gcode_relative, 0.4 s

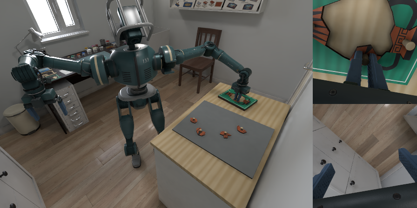R 347 -433 287, 0 0 -100, 0 100 0, 110. L 222 697 32, 0 0 -100, 94 33 0, 11. Base. Camera 978 -73 732, -77 16 -61, 25 97 -5

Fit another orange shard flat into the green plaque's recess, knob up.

T2 G91 G1 X-0.1 Y0.2 Z1.1 A-0.5 B0.0 C0.0 S25.2
